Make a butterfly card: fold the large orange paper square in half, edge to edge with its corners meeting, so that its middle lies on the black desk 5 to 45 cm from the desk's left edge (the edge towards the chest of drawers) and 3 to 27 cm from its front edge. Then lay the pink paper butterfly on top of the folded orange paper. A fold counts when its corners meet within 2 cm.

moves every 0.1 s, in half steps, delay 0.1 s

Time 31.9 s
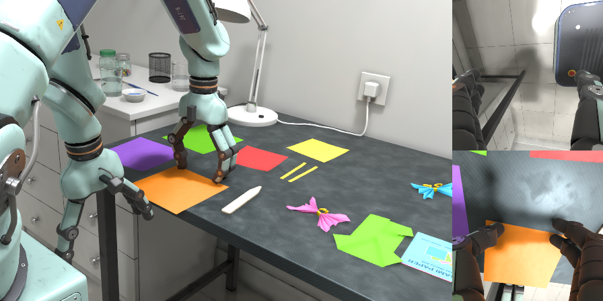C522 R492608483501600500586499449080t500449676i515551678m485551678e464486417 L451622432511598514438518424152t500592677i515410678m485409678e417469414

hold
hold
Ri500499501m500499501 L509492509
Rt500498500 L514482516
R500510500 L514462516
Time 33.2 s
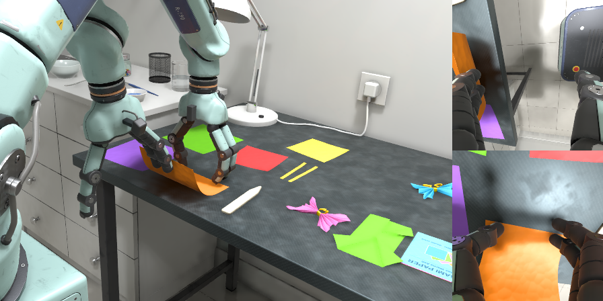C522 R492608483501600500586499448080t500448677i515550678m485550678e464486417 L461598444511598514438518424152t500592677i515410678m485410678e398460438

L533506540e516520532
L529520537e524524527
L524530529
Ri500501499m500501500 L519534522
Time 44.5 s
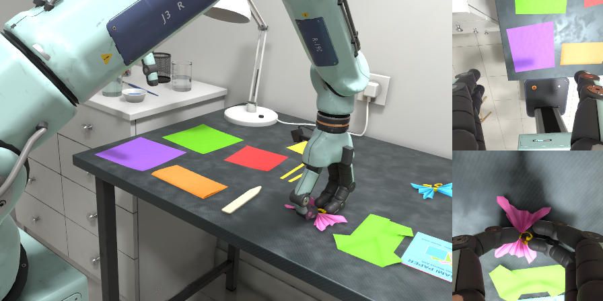C522 R553613446500600500576500565015t500477659i515517660m485512661e507491390 L445561508500600500578500437152t500592677i515409678m485409678e380460456

Rm500498499
hold
hold
R500492500
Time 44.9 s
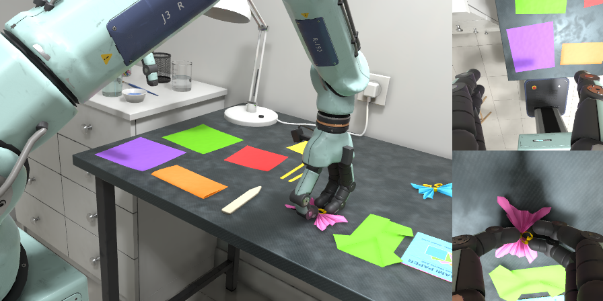C522 R553613446500600500576500565015t500477659i515517660m485512661e507491390 L445561508500600500578500437152t500592677i515409678m485409678e380460456

R500484500
R500474500
R500466500
R500448500
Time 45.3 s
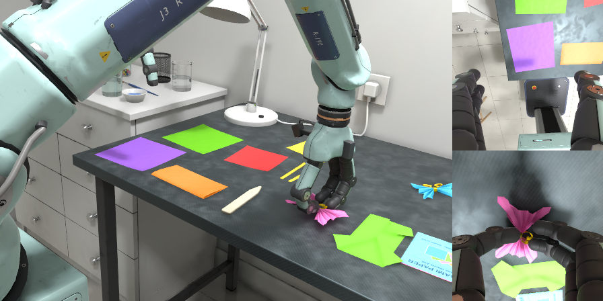C522 R553608446500600500576500565015t500477659i515517660m485512661e506488389 L445561508500600500578500437152t500592677i515409678m485409678e380460456

R500436500
R500452500
R500482500
hold
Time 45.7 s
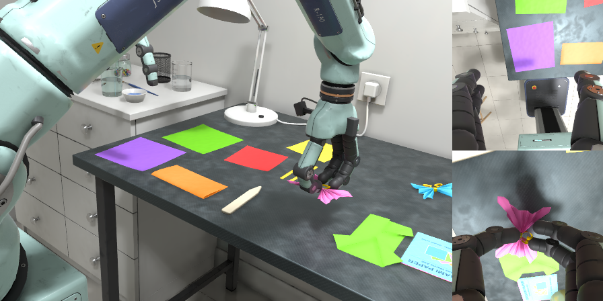C522 R553599446500600500576500565015t500477659i515517660m485512661e504484387 L445561508500600500578500437152t500592677i515409678m485409678e380460456

hold
hold
R468486514500498500500
R437474530500496500500
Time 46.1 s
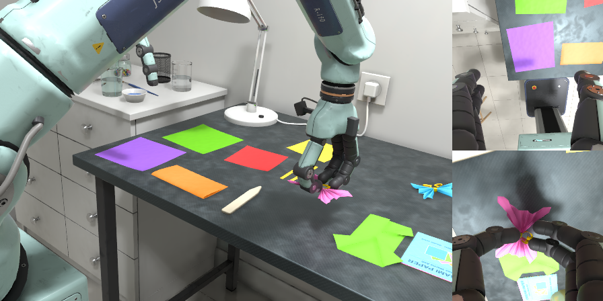C522 R551599447500600500576500566015t500477659i515517660m485512660e503483387 L446561508500600500578500437152t500592677i515409678m485409678e380460456

R420468540500494500500
R420476538500494500500
R424482538500494502500
R422486536500494502500
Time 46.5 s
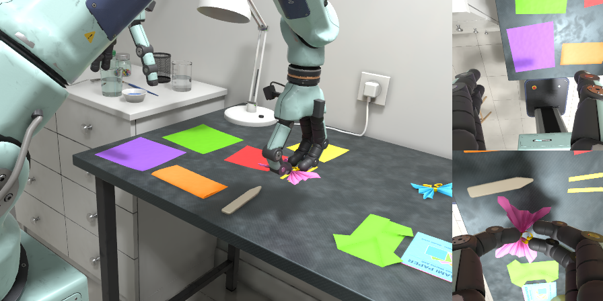C522 R534593455500600500573500569014t500478658i515517660m485512660e495478389 L445561508500600500578500437152t500592677i515409678m485409678e380460456

R422490536
R422496538500496500500
R422502538500494500500
R422508538500494500500
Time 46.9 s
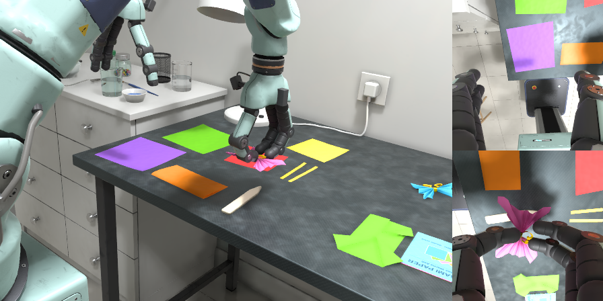C522 R518592463500600500570500571014t500478658i515517660m485512660e488476394 L445561508500600500578500437152t500592677i515409678m485409678e380460456

R422512538500494500500
R422518538
R422526536500496500500
R424532536500494500500
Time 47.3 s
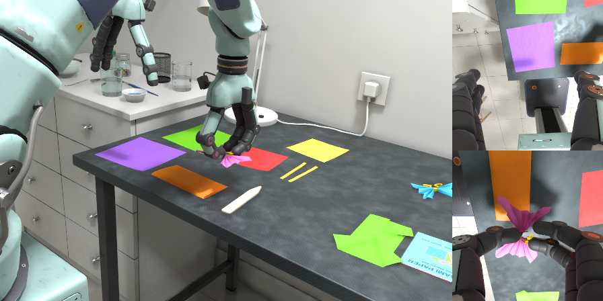C522 R502596471500600500568500574014t500478658i515517660m485512660e481477400 L445561508500600500578500437152t500592677i515409678m485409678e380460456

R424538536500494500500
R428538535500496502500
R452526522
R483510508502498500500
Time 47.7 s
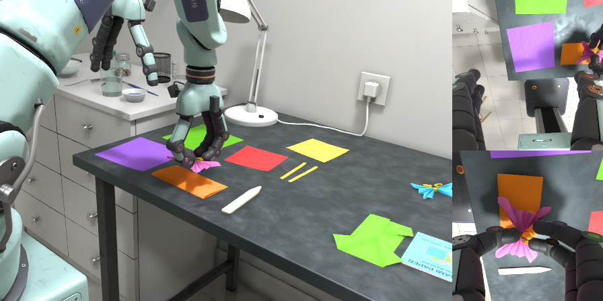C522 R488603478500600499565501576014t500478658i515517660m485512660e475481408 L445561508500600500578500437152t500592677i515409678m485409678e380460456

hold
hold
hold
R497522490
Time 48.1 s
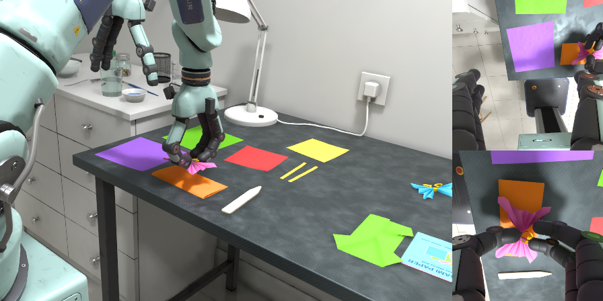C522 R488603478500600500565500576014t500478658i515517660m485512660e475480408 L445561508500600500578500437152t500592677i515409678m485409678e380460456

R494542483
R494542485
R497526494
R500514498
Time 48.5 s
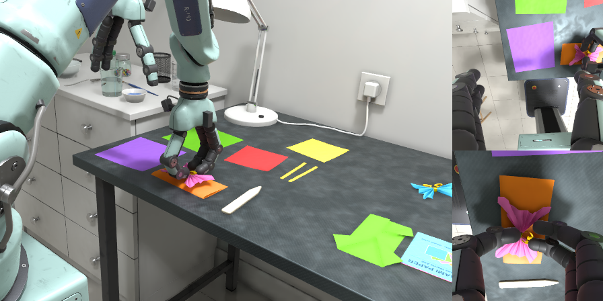C522 R487611476500600500565500576014t500478658i515517660m485512660e476482409 L445561508500600500578500437152t500592677i515409678m485409678e380460456

R500508500
R500504500
hold
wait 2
Rt500501500m500499500
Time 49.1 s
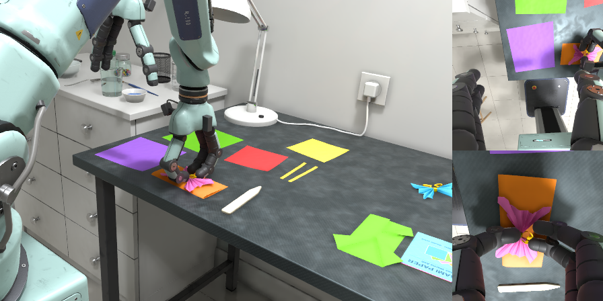C522 R487612476500600500565500576014t500478658i515517660m485512660e476483410 L445561508500600500578500437152t500592677i515409678m485409678e380460456

Rt500499500i500501500m500501500
hold
Rt500498500i500502500m500502500
Rt500498500i500502500m500502500
Rt500495500i500505500m500506500
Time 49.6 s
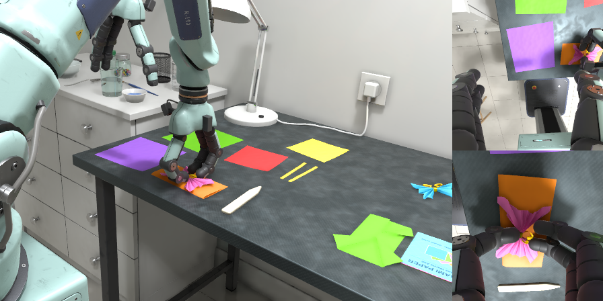C522 R487612476500600500565500576018t500476659i515518660m485514660e476483410 L445561508500600500578500437152t500592677i515409678m485409678e380460456

Rt500493500i500508500m500514499
Rt500490501i500511500m500517498
Rt500493501m500518499
Rt500498500m500508500
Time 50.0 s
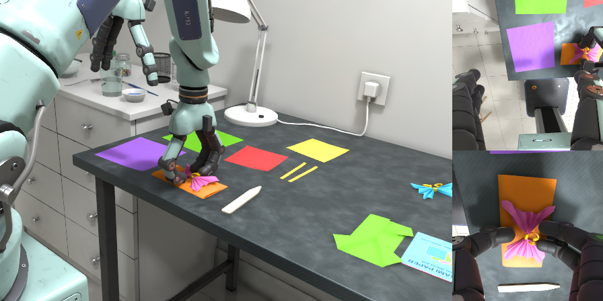C522 R487612476500600500565500576040t500467659i515528660m485530659e476483410 L445561508500600500578500437152t500592677i515409678m485409678e380460456

Rt500501499m500501501
Rm500497501
Rt500501500
hold
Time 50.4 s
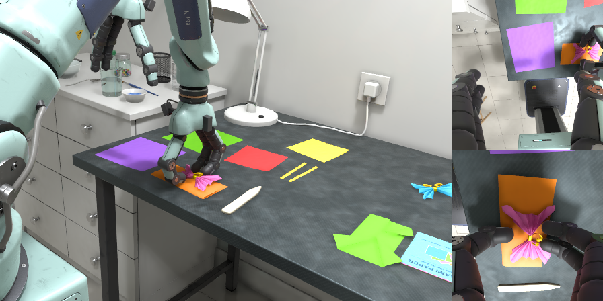C522 R487612476500600500565500576041t500467658i515530660m485531660e476483410 L445561508500600500578500437152t500592677i515409678m485409678e380460456

hold
R500490500
R500470500
R505446493t500497500i500504500m500504500
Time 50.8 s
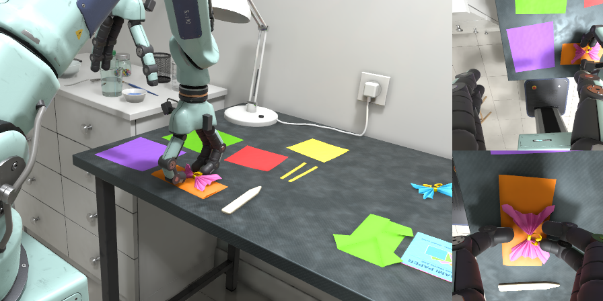C522 R487609476500600500565500576040t500468659i515530660m485531660e476482409 L445561508500600500578500437152t500592677i515409678m485409678e380460456

R512422480t500493505i500507505m500507505
R520412469t500490510i500506507m500510509
R527412460t500489514i500510513m500507511
R531418456t500492511i500509512m500507511
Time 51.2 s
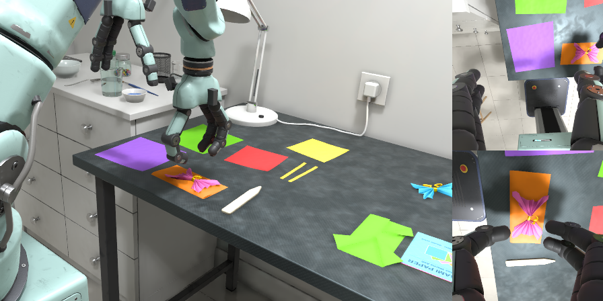C522 R491592470500600501565499576060t500457669i515539668m485541669e476472398 L445561508500600500578500437152t500592677i515409678m485409678e380460456

R534422449m500505508
R537424445t500498503i500502504
R542428438t500498501
R546434434t500501500
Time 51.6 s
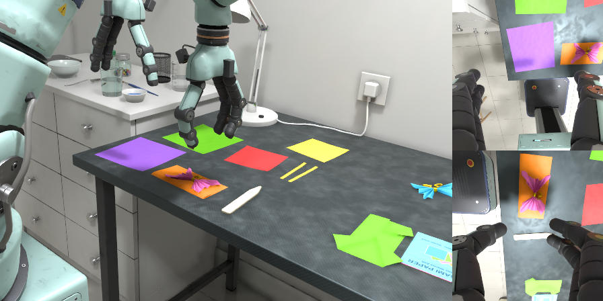C522 R498576458500600501565499576071t500452676i515546677m485546677e478463383 L445561508500600500578500437152t500592677i515409678m485409678e380460456

R549440429t500501499
R541454442
R521478471
R503496494
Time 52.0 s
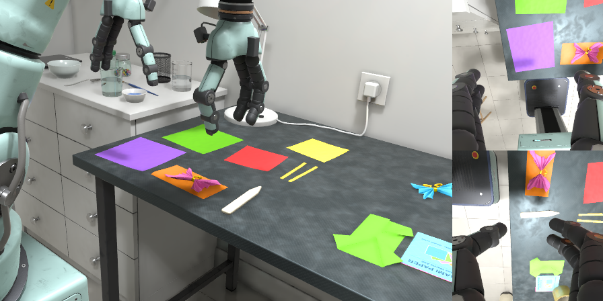C522 R506567447500600501565499576070t500453675i515545677m485546677e479458371 L445561507500600500578500437152t500592677i515409678m485409678e380460456

hold
hold
hold
hold
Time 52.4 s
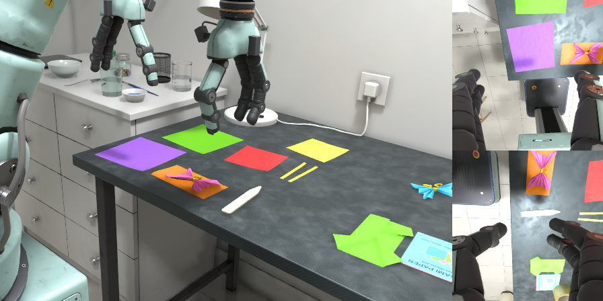C522 R506567447500600501565500576070t500453675i515545677m485546677e479458371 L445561508500600500578500437152t500592677i515409678m485409678e380460456

hold
hold
hold
hold
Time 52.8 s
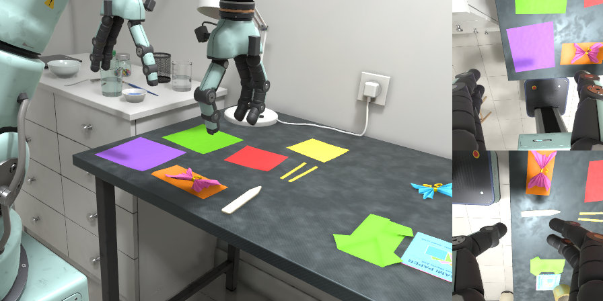C522 R506567447500600500565500576070t500453675i515545677m485546677e479458372 L445561508500600500578500437152t500592677i515409678m485409678e380460456

hold
hold
hold
hold
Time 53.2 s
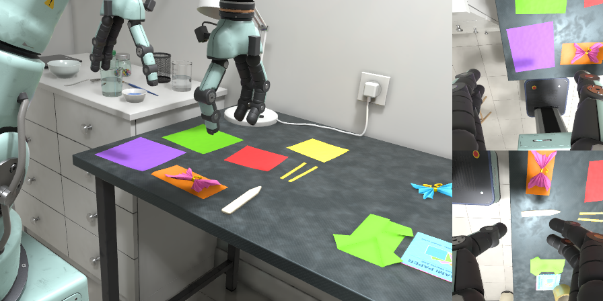C522 R506567447500600500565500576070t500453675i515545677m485546677e479458372 L445561508500600500578500437152t500592677i515409678m485409678e380460456

done
